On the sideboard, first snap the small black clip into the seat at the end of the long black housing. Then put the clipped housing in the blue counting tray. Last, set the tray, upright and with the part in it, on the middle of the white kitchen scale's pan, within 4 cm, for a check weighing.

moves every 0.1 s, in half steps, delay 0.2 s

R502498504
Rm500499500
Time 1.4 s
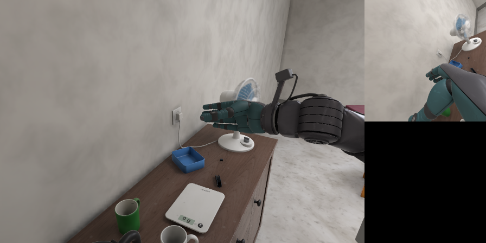C524 R515552375401511507509522597093t515490622i521603619m504605623r487605619l472601598e585554349

Ri498500500m500485501r500493502l500498501
Ri496500500m500461494r500464501l501481507
Ri495500500m501442477r501442485l504457503
Rm502448466r503438464l509439482
Rm502469470r504460461l509451468
Ri499500500m501488483r503483471l507473470
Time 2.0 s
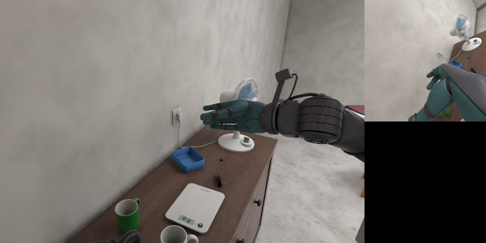C524 R515552375401511507509522597075t515490622i517603619m505557612r487560616l474572605e585553349

Rm501496493l503492483
Rm500499497
R502494502r500499497
R502482502l501500498e498482498
R502464504l501500499e498466498
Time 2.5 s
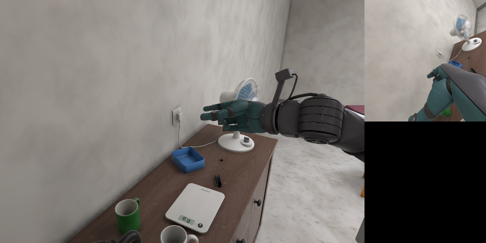C524 R515552375401511507509522597065t515490622i516603619m506536587r491532580l481533572e585553349

R502452504e498454498
R502446504e498448498
R502442502e498446498
R502454502e498456496
R500462504e496464496
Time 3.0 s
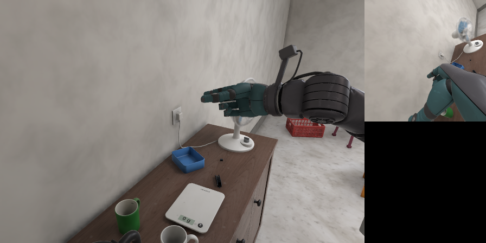C524 R515540375401511507509522597065t515490622i516603619m506536587r491531578l482532571e585544349

R500470504e498470498
R502484504e500482500
Re500496498
hold
hold
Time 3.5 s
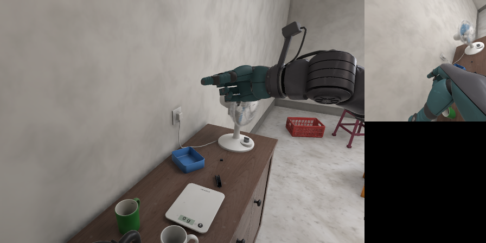C524 R515532375401511507509522597065t515490622i516603619m506536587r491531578l482532571e585534349

hold
R505518530502492490500t500501500i500499500
R505542560504482480500t500505500i500496501
R504558582505476474500t500508500i500493502
R500564588509474470500t500510500i499491503
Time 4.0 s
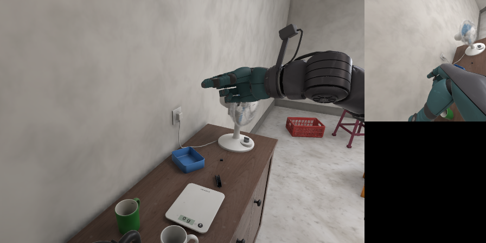C524 R515536379401516503506521598064t515491622i516602619m506536587r491531578l482532571e586535351

R504566592511472468500t500511500
R512564592511472470500t500511500i500494501
R518562592513474470500t500511500i500494501
R522564590515474472500t500510500i500492501
R526566589517474472500t500507500i500492501
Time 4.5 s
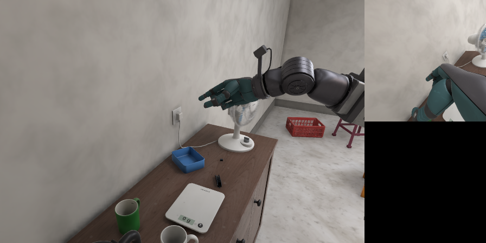C524 R516554402411543482486513598043t515506622i515592622m506536587r491531578l482532571e589541377

R528566587517474474500t500506500i500491501
R528564585519474474500i500492501
R530566585521474474500t500501500i500496500
R534566581524474476500t501504499i501486499m500499498r500500498l501500499
R538568579524474478500t500495500i500503500m500500501r500500499l501500500
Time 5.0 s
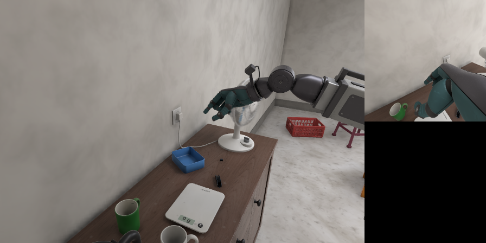C524 R524573424431567472464503593027t515516622i515580623m506536587r491531578l482532571e593548402

R538568577526474477500t500498500i500502500m500500501
R538568577528474479500t499500500i499505500
R536570577528472479500t500503500
R534570577528472481500t500503500
R530570579530472483500
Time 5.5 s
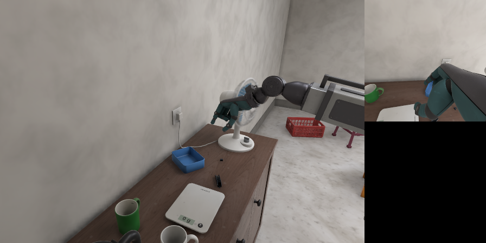C524 R534593445453585475442492581027t515515622i515578623m506536587r491531578l482532570e596558422

R528570579532474485500
R526572579532474485500
R526572579532474487500
R526572581532474489500
R526570579532472491500
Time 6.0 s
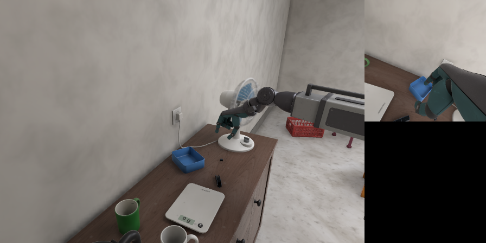C524 R542613467471595491422482559025t515517622i515578623m506536587r491531578l482532570e599571439

R526570579534472493500
R526572579534474495500
R526570575532474497500
R523566572530476497500
R521556562526480499500
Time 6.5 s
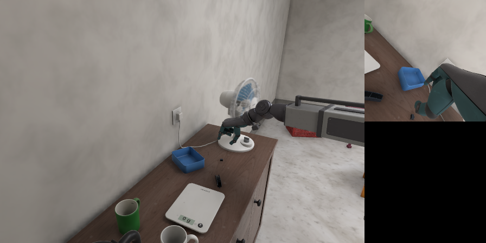C524 R549633489477596514409474531025t515517622i515578623m506536587r491531578l482532570e602587456

R517542548520484500500
R511522528512490500500
hold
hold
hold
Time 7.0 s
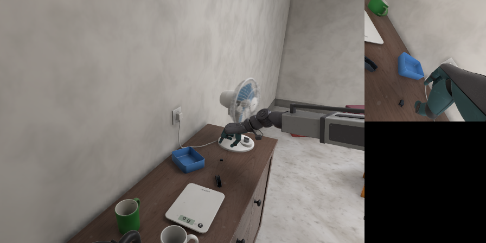C524 R553644502475593527405471512025t515517622i515578623m506536587r491531578l482532570e607600468

hold
R502500502
hold
R504500502
hold
R502500502
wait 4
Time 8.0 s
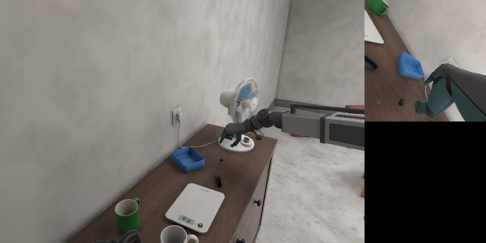C524 R553644502475593527405471512025t515517622i515578623m506536587r491531578l482532570e607600468

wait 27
R492524510498498488500t500501500
R482550516494496476500t500504500i500497500
R478564520493496470500i500493500
R480566518493496468500i500493500
R486556512495496474500t500504500
R492542508496496482500
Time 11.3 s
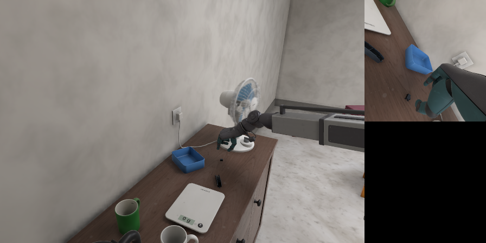C524 R550655505491597523401488510019t515521622i515573623m506536587r491531578l482532570e599603474

R496524504498498490500t500500499i500498500
Rt500502500i500499500
hold
hold
hold
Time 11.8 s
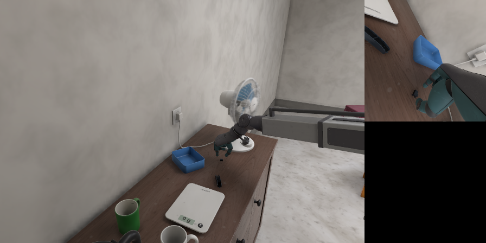C524 R548663506502598521400500508015t515523622i515569623m506536587r491531578l482532570e591608478

hold
R502518500
R504536498
R504536498
R502528500
R502514502
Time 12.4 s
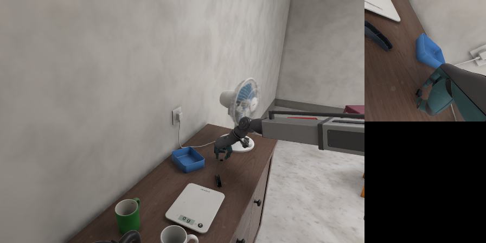C524 R548668506502598521400500508013t515525622i515569623m506536587r491531578l482532570e591611478

R502510502
hold
hold
R502504500500504502500
R504500498500506502500i500496500
R504498500t501503500i500493499
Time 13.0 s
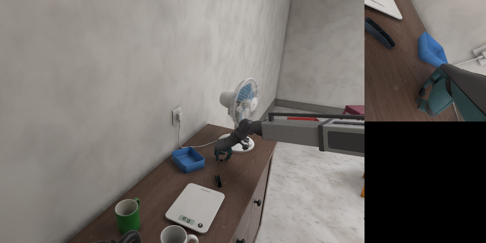C524 R549669505502598521400501509013t514525621i515569623m506536587r491531578l482532570e591614478

Rt501504500
Rt501504500
Rt501504500i500499500
Rt501504500i500501500
Rt500504500
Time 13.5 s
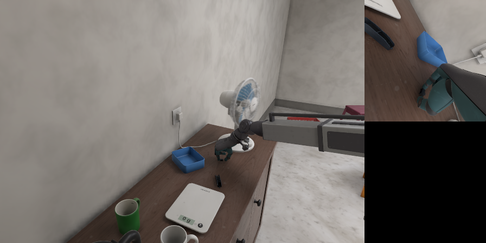C524 R549669505502598521401500511006t515529622i516563622m506536587r491531578l482532570e591613476

Rt500504500i500498500
Rt500504500i500498500
Rt500504500
Rt500504500i500496499
Rt500501499i500497499m500500499
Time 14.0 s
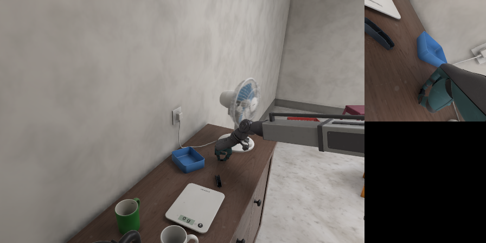C524 R549669505502598521401500511000t515534622i516562622m506536587r491531578l482532570e591613476

Rt501505498i501493499m500499498r500499498l501500499
Rt502510496i502489498m500498496r500499496l501499496
Rt502512495i502489497m500498496l502499496
Ri502488497m501498496r500499496l502499496
Rt501513496m501498496r500499496l502500496
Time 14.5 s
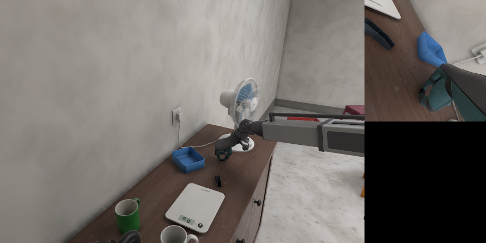C524 R549669505502598521401500511000t515535622i516561622m506535585r492531576l482532569e591613476

Rm500498496r500499496l501499496
Rt501512496m500499496r500499496l501499496
R502496500500502500500m500499496r500499496l501500496
R500478498500512500500m500499496r500499496l501500497
R498462494500526498500m500499496r500499496l501500498
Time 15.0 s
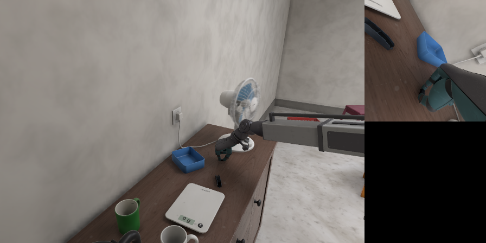C524 R549669505502598521401500511000t515535622i517559622m507533579r492529571l483530562e591613476

R498464484500542498500m500499496r500500496l500500498
R496474476498554498500
R493482472498558496500m500500497r500500497l500501499
R493488470500560496500
R493492470500560498500t502513495m500501498r500500497
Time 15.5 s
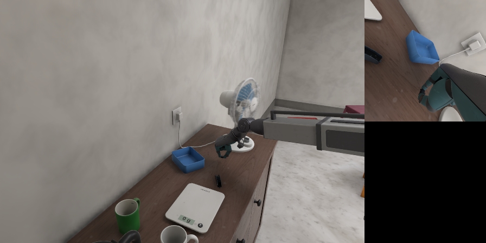C524 R549662502509598518408501540000t515535622i517559622m507531573r492528566l483530558e588607467

R493496468498560498500
R493498468498560498500
R493498468498560496500
R493498470498560496500
R493500470498560498500
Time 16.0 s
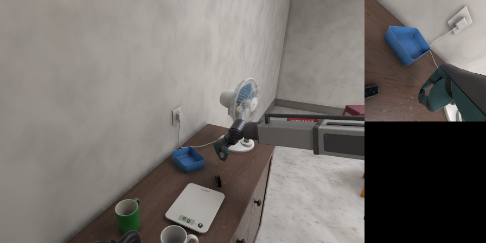C524 R547660493518598508443504582000t515535622i517559622m507532571r492528564l483531557e576604452

R493500468496562498500
R495500468496562498500
R495500468496560498500
R495500468496560498500
R495500468496560500500
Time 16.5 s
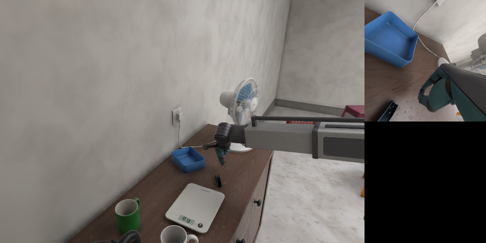C524 R545660483520598495497506600000t515535622i517559622m507532571r492528564l483531557e560604445

R495500468496560500500
R495500468494560500500
R497500468494560500500t503513495i501490497m500500499
R497500466494560500500
R495500466496560500500
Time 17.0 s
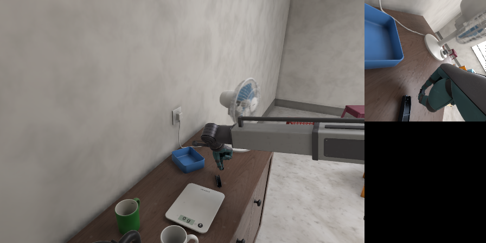C524 R543659474513598483550509586000t515535622i517559622m507532571r492528564l483531557e548603444

R495502466496560502500
R497502466496560502500
R497500466496560502500
R497502466494558502500
R497508468496554502500
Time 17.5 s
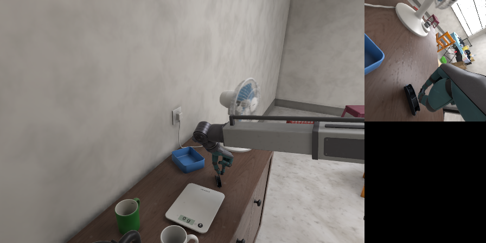C524 R542660465499598478588511546000t516536621i516561622m507532570r492528564l483531557e541603447

R497512472496546502500
R500508484496528502500
hold
hold
hold
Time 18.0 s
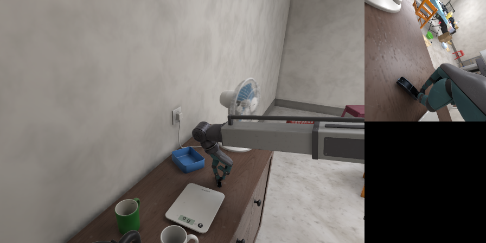C524 R540661457488597479599513505000t516536621i516561622m507532570r492528564l483531557e541604450

R496504498
R492508494498498504500
R496510496498496516500
R504508500499496528500t501512496i502488497
R506506502498498522500
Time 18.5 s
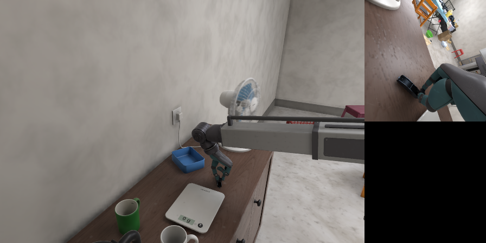C524 R539662456487597478599515504000t516536621i516561622m507532570r492528564l483531557e540605450

R504506502
R502506502
R504504502
R506500502500498500500
R506498502500498498500
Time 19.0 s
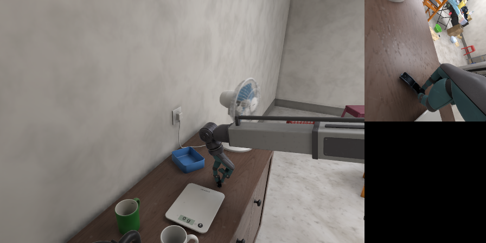C524 R539664456474594477596528506000t516536622i516560622m507532570r492528564l483531557e547605449

R500500502502498486500
R496502500502498476500
R494504500502500476500
R498504502502502480500
R500504502502502486500
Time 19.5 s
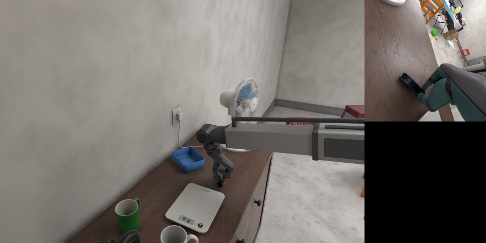C524 R540665456483596477598519508000t516536622i516560622m507532570r492528564l483531557e543606449

R498506502500502492500
R500506502500500496500
hold
hold
hold
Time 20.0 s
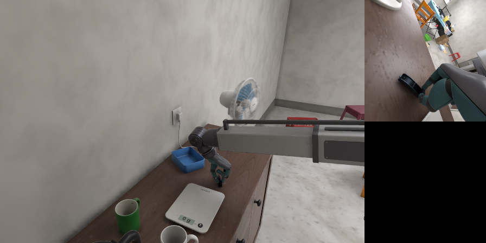C524 R539665456494597479600507507000t514536622i516560622m507532570r492528564l483531557e537609449

R502504502500506500500
R502502502500510500500
R502502502500512500500
R504502502498512500500
hold
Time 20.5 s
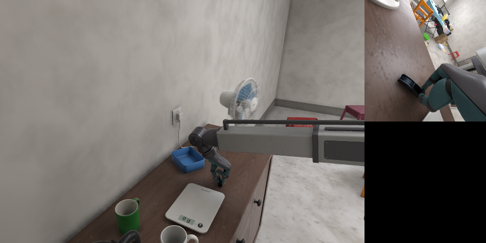C524 R540665456494598479600507503000t514536622i516560622m507532570r492528564l483531557e537609450

R502500502500498500500
R502502502500494500500
R500502502500492500500
hold
hold
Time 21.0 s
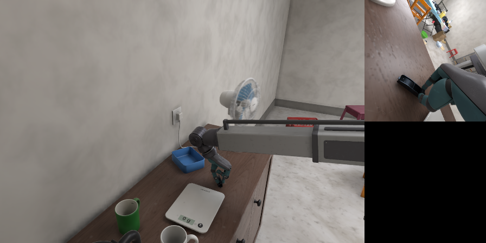C524 R540666456493597479600507500000t515536622i516560622m507532570r492528564l483531557e537610451

hold
Rt502506498i501495499r500500499
Rt500499500i500499500r500500499
Ri500501500r499500500
Rr499500500
Rt500500499i500501500r500500499
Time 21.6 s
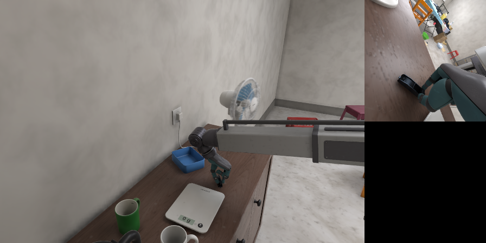C524 R540666456494598479600507502000t515535622i517560622m507532570r492528564l483531557e537610450

Rt500499500i500501500r500500499
Rt500495500i499505501m500500501r501500500l500500501
Rt500492500i498509501m500500503r500500503l500500502
Rm500502511r499502509l500500509
R502498502t500496500i499504500m500501508l500500506
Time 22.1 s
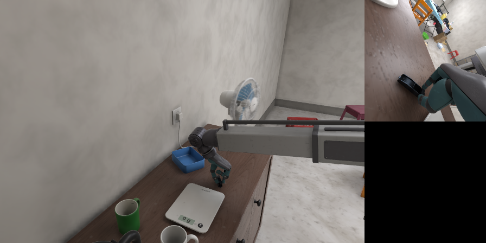C524 R540666456494598479600507502000t515532622i516563622m507532570r492528565l483531557e537610450

Rt500499500m500501508r499501505l500501509
Ri500499500m500501506r500501503
Rr500501503l500501506
Rr500501503
Rm499501502
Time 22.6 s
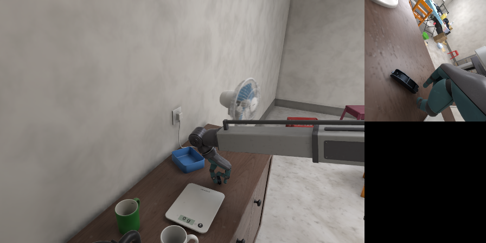C524 R540666456494598479600507502011t515526622i515569623m507534581r491530575l482531566e537610450

Rm499501502r500500501l500501502
Rm500501502
R508496508502496506500m500502502
R520490520508492512500
R527490527510490516500
R525502526510492514500
